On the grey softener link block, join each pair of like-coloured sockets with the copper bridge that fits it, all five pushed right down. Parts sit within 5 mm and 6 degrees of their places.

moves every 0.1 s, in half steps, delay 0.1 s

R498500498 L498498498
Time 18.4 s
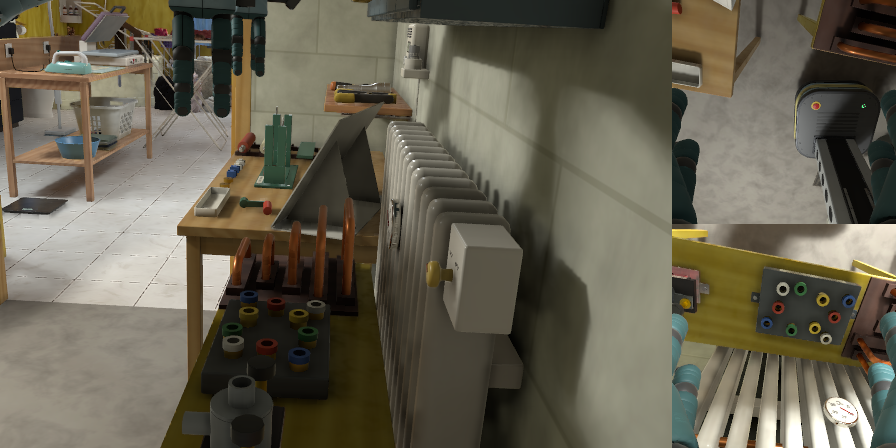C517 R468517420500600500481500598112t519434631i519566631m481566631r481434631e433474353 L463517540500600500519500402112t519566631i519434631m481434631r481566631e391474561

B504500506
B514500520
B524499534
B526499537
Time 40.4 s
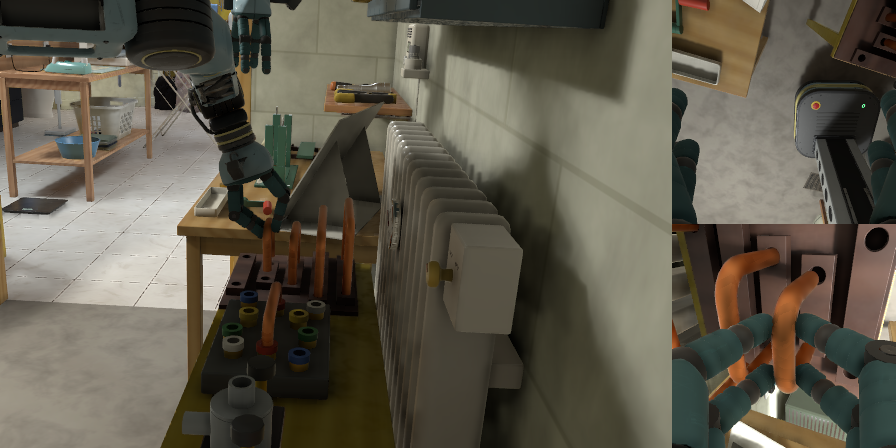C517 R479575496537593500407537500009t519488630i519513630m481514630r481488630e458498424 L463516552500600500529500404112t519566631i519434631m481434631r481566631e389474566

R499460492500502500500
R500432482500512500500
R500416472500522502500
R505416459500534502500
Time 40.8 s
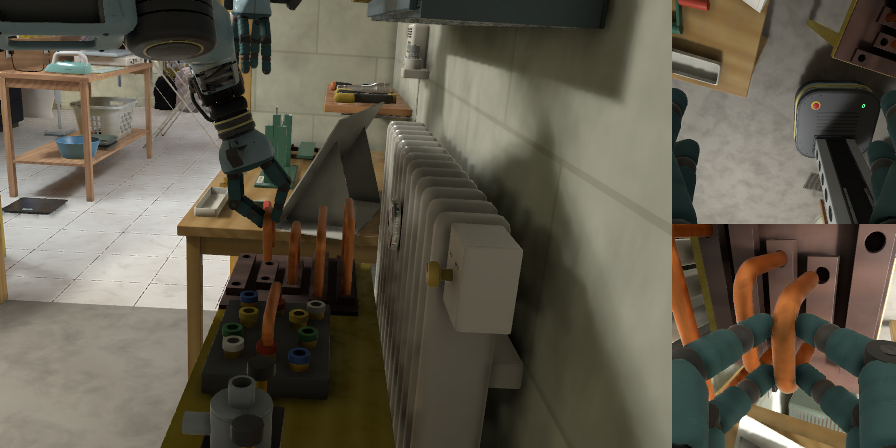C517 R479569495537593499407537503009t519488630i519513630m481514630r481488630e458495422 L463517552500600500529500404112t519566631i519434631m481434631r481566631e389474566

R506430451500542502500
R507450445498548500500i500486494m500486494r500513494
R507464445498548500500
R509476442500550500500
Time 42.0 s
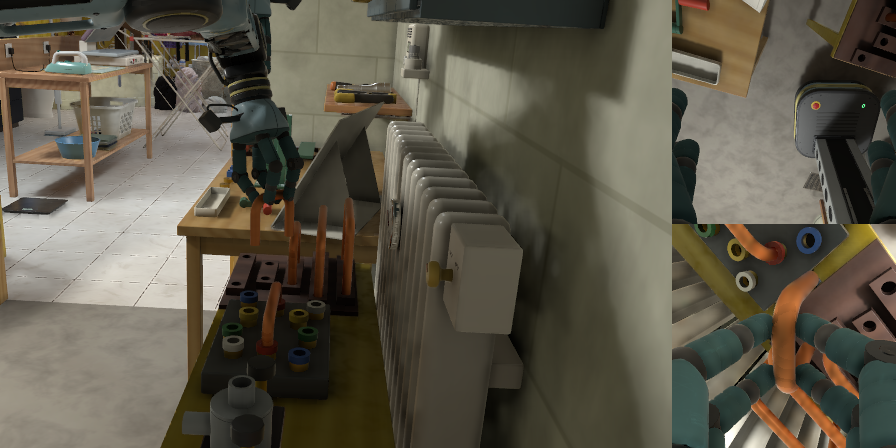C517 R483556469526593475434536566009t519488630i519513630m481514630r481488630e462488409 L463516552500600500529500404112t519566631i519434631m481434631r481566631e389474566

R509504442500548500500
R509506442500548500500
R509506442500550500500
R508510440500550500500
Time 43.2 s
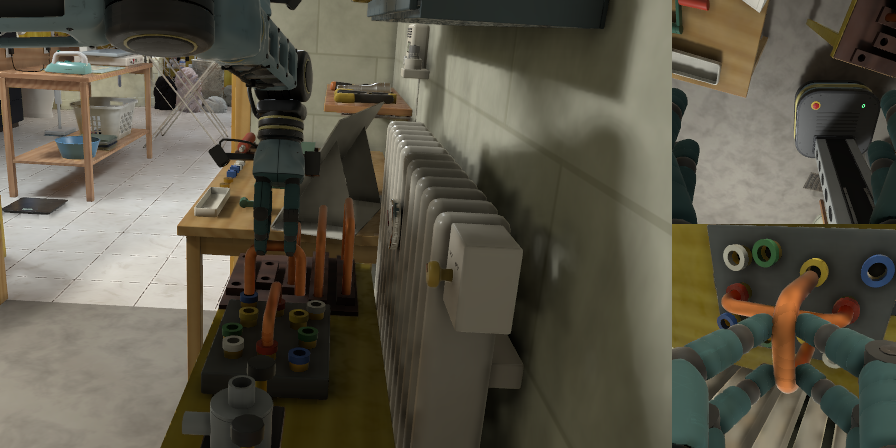C517 R487567444501593465498535593009t519488630i519513630m481514630r481488630e464492394 L463516552500600500529500404112t519566631i519434631m481434631r481566631e389474566

R499518494
hold
hold
R498500498502500500500
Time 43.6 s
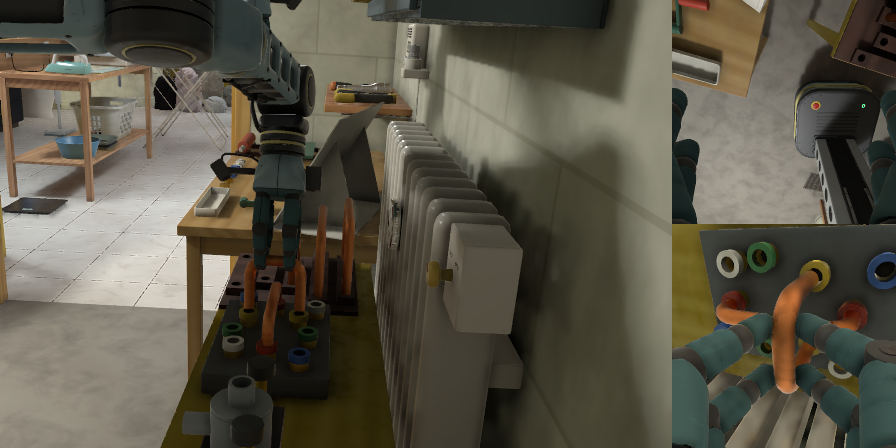C517 R487570443500593465501535593009t519488630i519513630m481514630r481488630e464495393 L463516552500600500529500404112t519566631i519434631m481434631r481566631e389474566

hold
hold
R498500498
R498502500
R498504500
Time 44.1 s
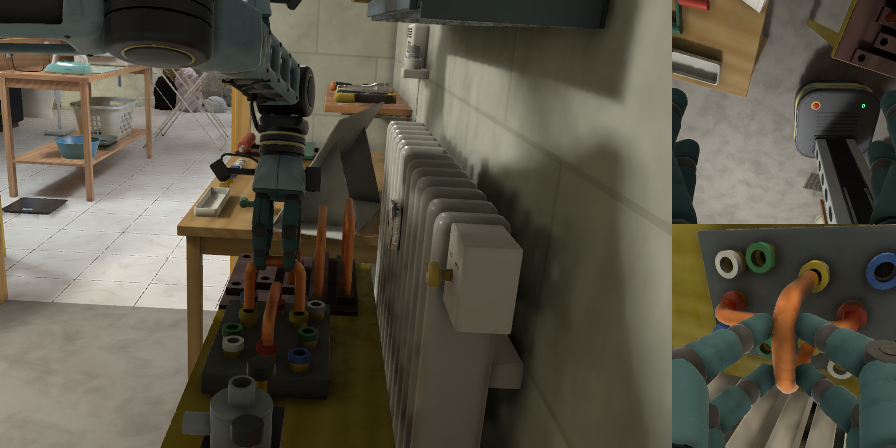C517 R487570443500594465501535594009t519488630i519513630m481514630r481488630e464495393 L463516552500600500529500404112t519566631i519434631m481434631r481566631e389474566

R500506498
R500508498t500507497i500485493m500485493r500513495
R498508498
R498508498
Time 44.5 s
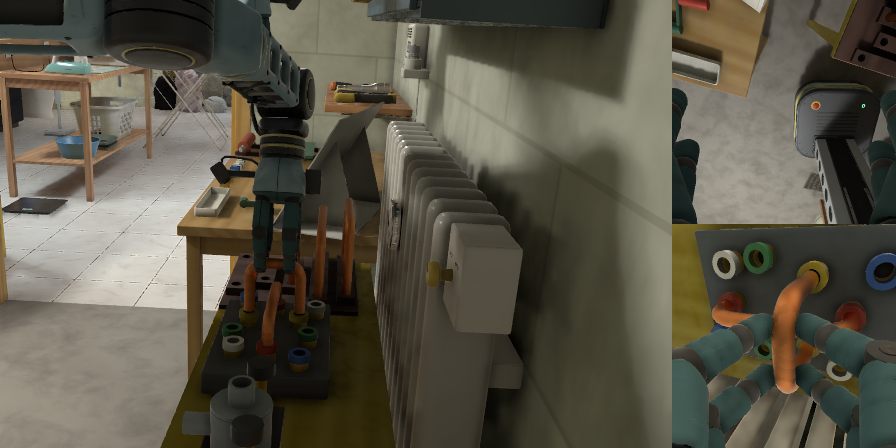C517 R487571443500594465501535594009t519488630i519513630m481514630r481488630e464495393 L463516552500600500529500404112t519566631i519434631m481434631r481566631e389474566

R498506498
Rt500509497i500485493m500484493r500515494
hold
hold
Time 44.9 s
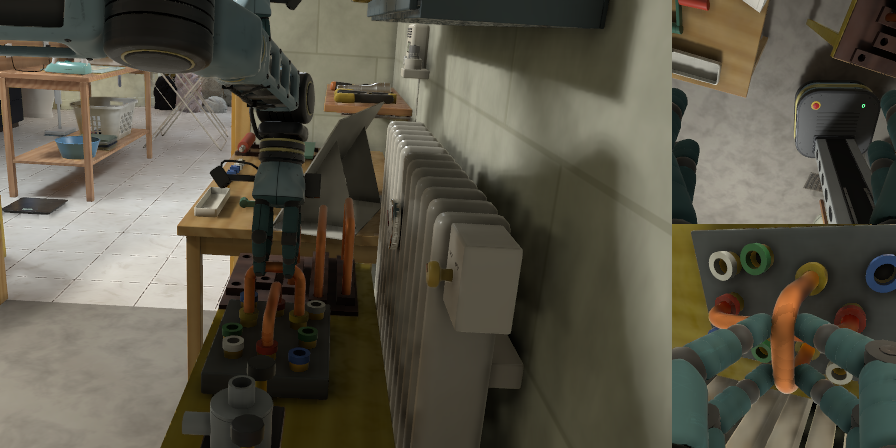C517 R487573443500594465501535594009t519487630i519512630m481513630r481488631e464496393 L463516552500600500529500404112t519566631i519434631m481434631r481566631e389474566

R500502498t500504498i500492497m500492497r500508497
Rt500500499i500500501m500501500r500500499
Rt500498500i500502500m500502500r500498500
R498498500t500496500i500504500m500504500r500496500
R498486502498500500500
R499476506496498501500m500502500
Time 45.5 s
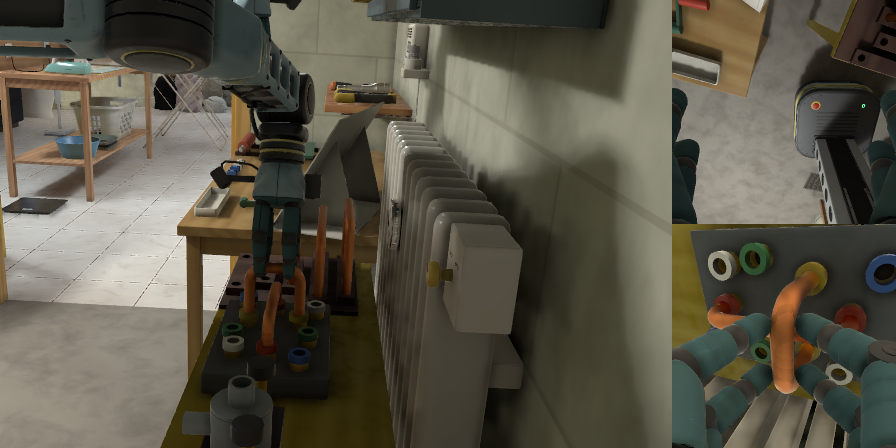C517 R487573443500594465501535594015t519484630i519515631m481516630r481485631e464496393 L463516552500600500529500404112t519566631i519434631m481434631r481566631e389474566

R497468508t500498500i500502500m500502500r500497500
R497468508496496501500i500502500r500497500
R499476506t500498501m500502501
Ri500502501
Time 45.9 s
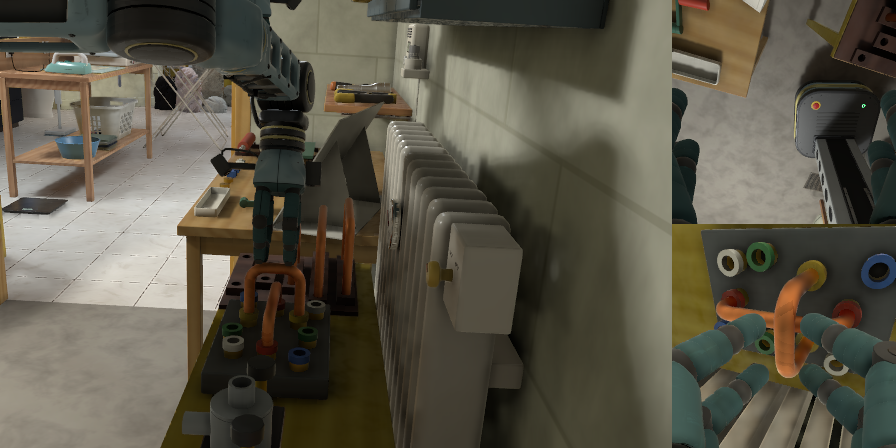C517 R487568444500593463499537593020t519482630i519518631m481518630r481481631e464494395 L463516552500600500529500404112t519566631i519434631m481434631r481566631e389474566

hold
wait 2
R498500498t500505500i500494500m500495500r500505500
R498502498
R498504496t500505500i500494500m500494500
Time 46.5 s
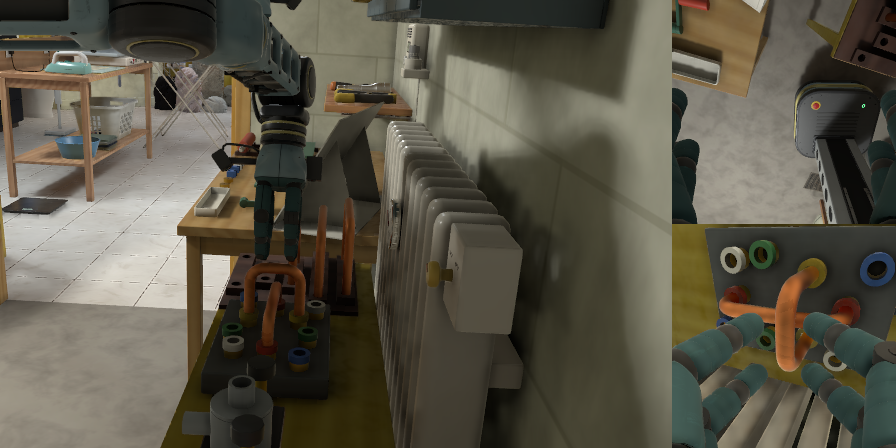C517 R487567445500593463499537593021t519481631i519519632m481519631r481481631e464494395 L463516552500600500529500404112t519566631i519434631m481434631r481566631e389474566

Rt500505500i500494500m500494500r500505500
R498502496t500505500i500494500m500495500r500505500
R498502498t500505500i500494500m500494500r500505500
Rt500505500i500494500m500494500r500505500
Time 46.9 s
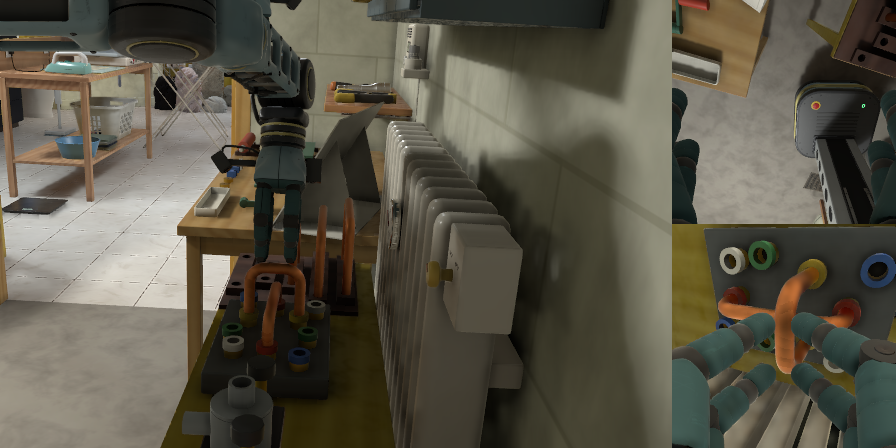C517 R487568445500593463499537593007t519488631i519511632m481512631r481487631e464494395 L463516552500600500529500404112t519566631i519434631m481434631r481566631e389474566

R500502498t500505500i500495500m500494500r500505500
R499510496t500505500r500505500
R499516496t500501499i500497498m500498499r500501499
R498522496t500504498i500492497m500493497r500506498
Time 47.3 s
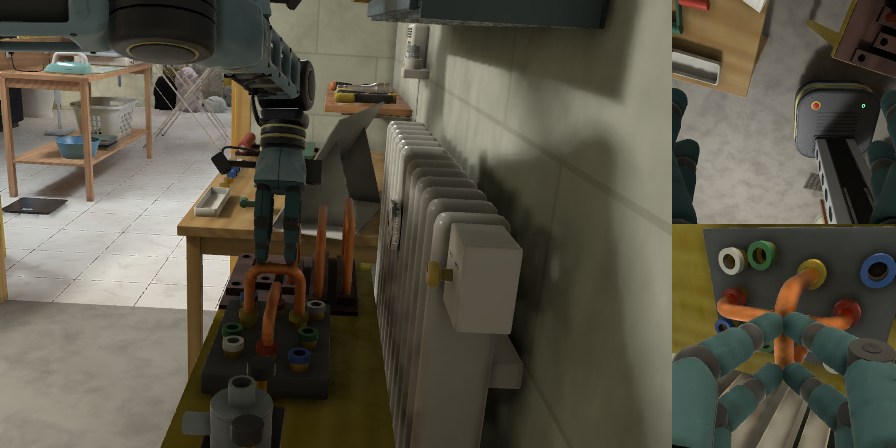C517 R487568445500593463499537593000t519493632i519507632m481506632r481492631e464494395 L463516552500600500529500404112t519566631i519434631m481434631r481566631e389474566

R498522498t500508496i500486494m500487494r500511495
R498524498500502500500t500517492i500475486m500476486r500524487
R500526498t499525485i500465474m500467475r500534476
R500530498m500467475
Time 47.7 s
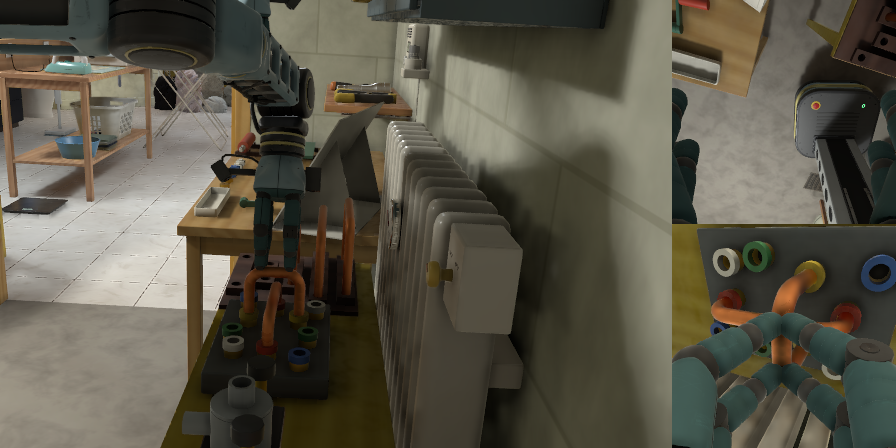C517 R487571444500593463499537593000t519492631i519505631m481504631r481492631e464496396 L463516552500600500529500404112t519566631i519434631m481434631r481566631e389474566

R499530496t499523487i500469478m500471479r500531479
R499524496t500518490i500474483m500476485r500526484
R501522496t500514493i500480488m500482490r500520489
R501510494t500510496i500486493m500488494r500515494
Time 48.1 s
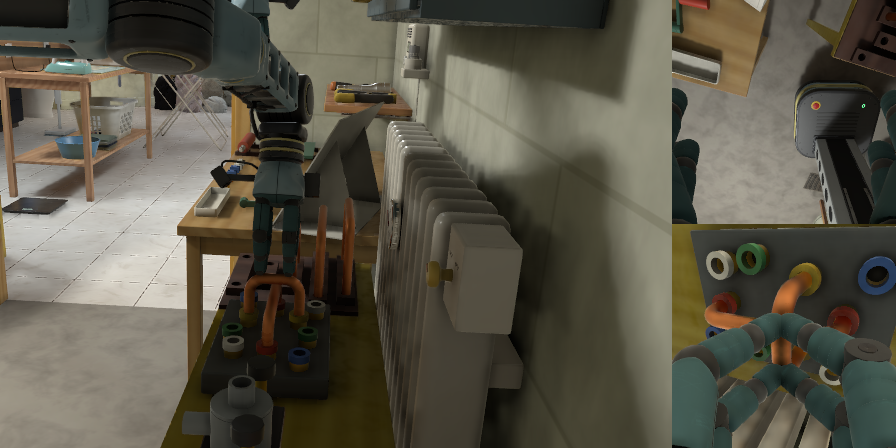C517 R487573445501593462500538593000t519494631i519503631m481503630r481493631e464497397 L463516552500600500529500404112t519566631i519434631m481434631r481566631e389474566

R501496494t500507498i500491496m500493497r500509496
R501480494
R499468494i500491496r500510496
R498470496
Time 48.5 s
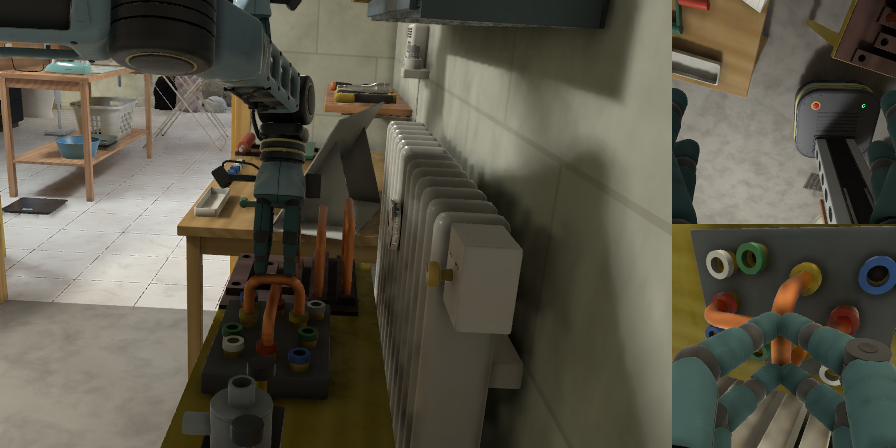C517 R487573445500593462500538593000t519493631i519504632m481504631r481492631e464497396 L463517553499600500529500404112t519566631i519434631m481434631r481566631e389475566

R496480499i500490495m500491496r500511496
Rt499508496i500489494m500490495r500512495
Rt499509496i500487493m500489494r500513494
Rt500510495i500486492m500487493r500514493
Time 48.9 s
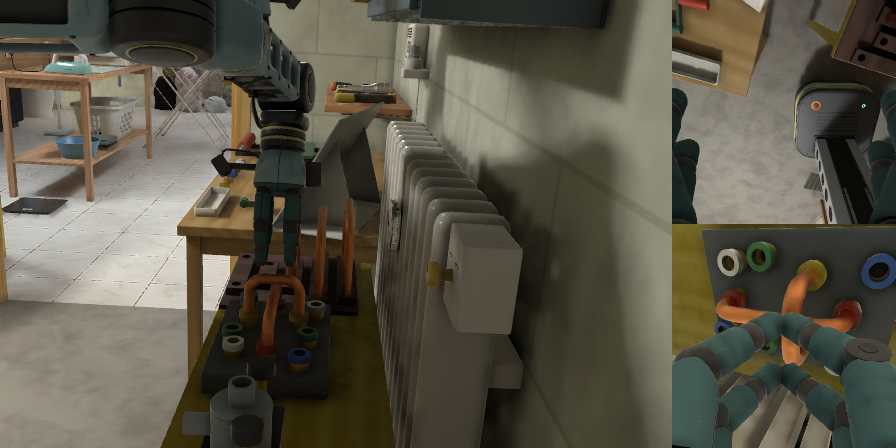C517 R487569444500593463500537593000t519493631i519505632m481504631r481492631e464495395 L463516552500600500529500404112t519566631i519434631m481434631r481566631e389474566

Rt500511495i500485492m500486493r500515492
R498496498500498500500r500516492
R497490504500494500500t500503497i500493495m500494496r500508495
R498482512500488500500t500491499i500508499m500509499r500494499
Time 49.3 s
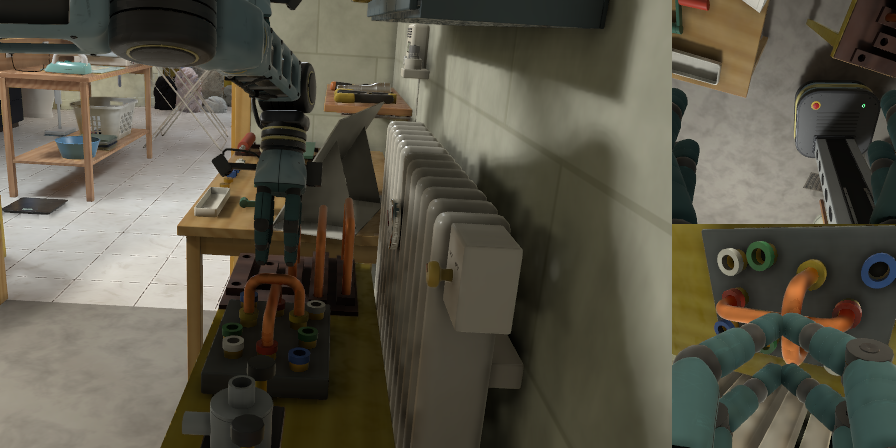C517 R487569444500593463500537593000t519494631i519505631m481504631r481493631e464495395 L463516552500600500529500404112t519566631i519434631m481434631r481566631e389474566

R497482525500476500500t500483500i500518500m500519500r500485500
R499484536500466500500i500518501m500518501r500484501
R498490545500458500500r500488501
R496496551500456500500r500495500
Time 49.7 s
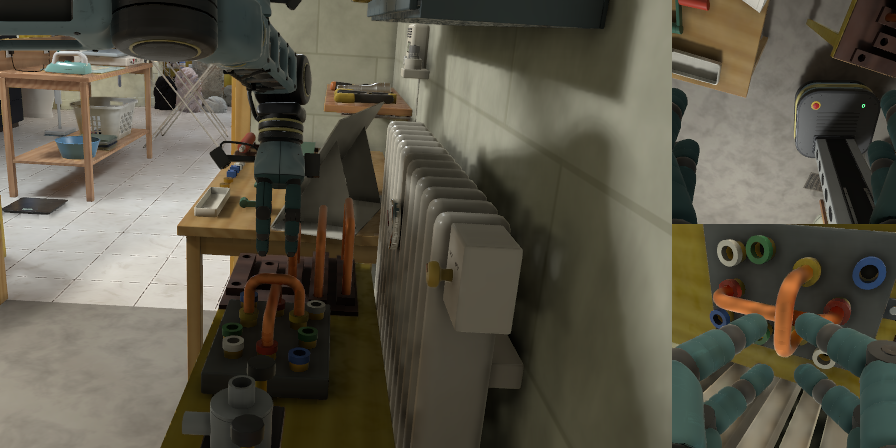C517 R487566448504593463490538592022t519480631i519518631m481518631r481482631e464493398 L463516552500600500529500404112t519566631i519434631m481434631r481566631e389474566

R497500553500454500500i500502500m500502500
R497500553502452500500
R497500553502452500500
R496500551502452498500t500501500i500499500m500499500r500501500
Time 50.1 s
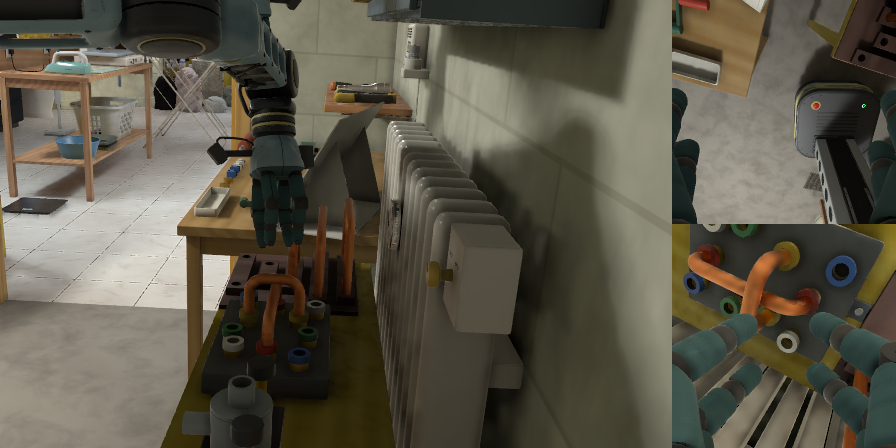C517 R487566456513593464467538587030t519477631i519523631m481523631r481477631e463493404 L463516552500600500529500404112t519566631i519434631m481434631r481566631e389474566

R497500553500452498500
R498500551500450500500
R499500553500452500500
R498500551502452500500
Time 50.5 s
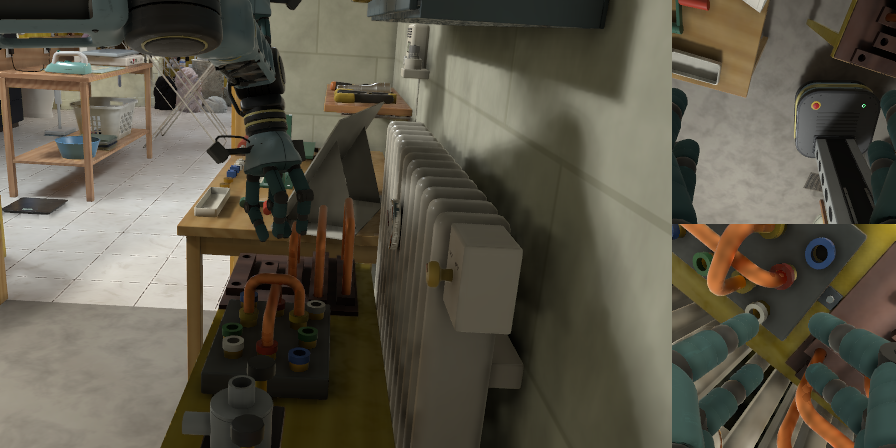C517 R487566465522593469446538575029t519478631i519523631m481522631r481478631e462493409 L463516552500600500529500404112t519566631i519434631m481434631r481566631e389474566

R496500551502452500500
R496500551502452500500
R497500553500450500500
R499500553500452500500
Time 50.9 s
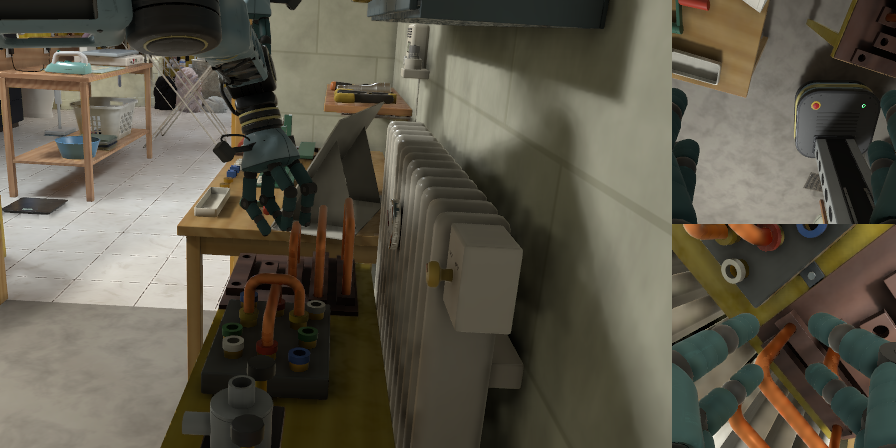C517 R487566474529593476428537558029t519478631i519522631m481522631r481478631e461493414 L463516552500600500529500404112t519566631i519434631m481434631r481566631e389474566

R499500553502452500500e491496523
R498500551502452500500
R498500551502452500500
R498500551502452498500
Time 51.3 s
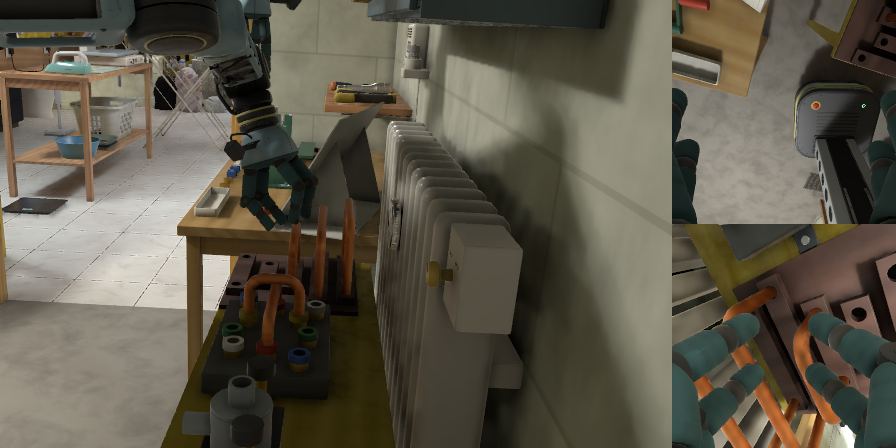C517 R487567483534593485415537537029t519478631i519522631m481522631r481478631e460493418 L463516553500600500529500404112t519566631i519434631m481434631r481566631e389474566

R498502551502452498500
R498504549502452500500
R497512543500458500500
R498522533500466500500
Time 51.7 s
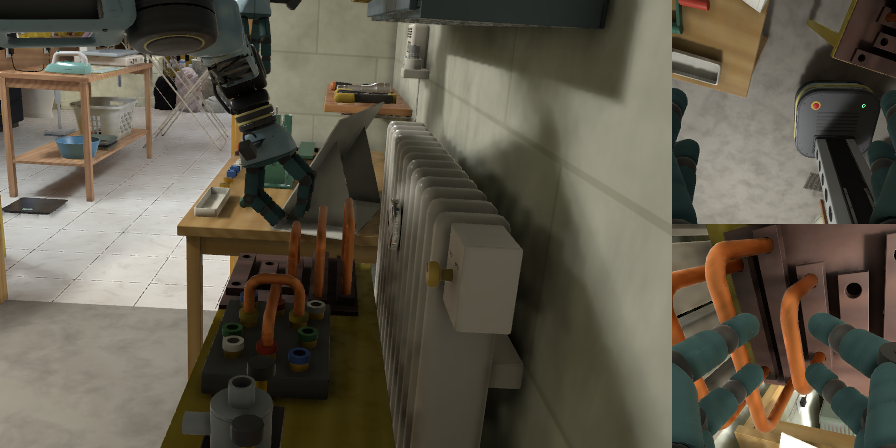C517 R488567491537593494408537513029t519478631i519522631m481522631r481478631e459494421 L463516552500600500529500404112t519566631i519434631m481434631r481566631e389474566

R503530520
R509534509
R510532503502496500500
R510528499
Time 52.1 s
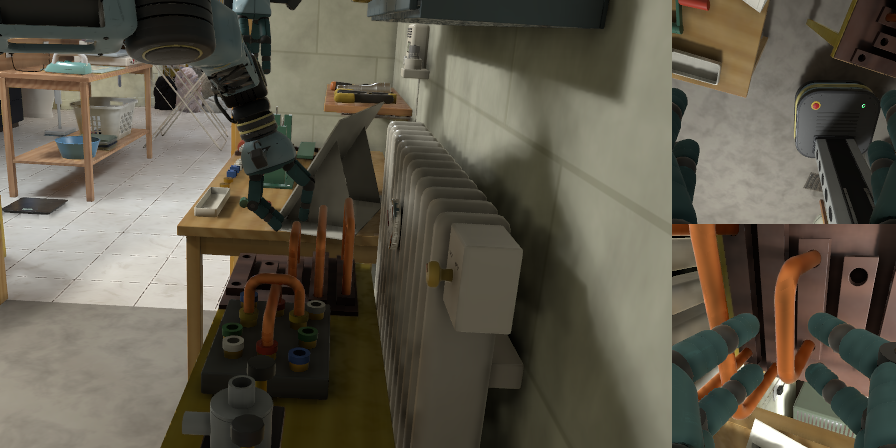C517 R488571496537593499407537500029t519478631i519522631m481522631r481478631e458497424 L463516552500600500529500404112t519566631i519434631m481434631r481566631e389474566

R508520497
R504514498
R502508498
hold
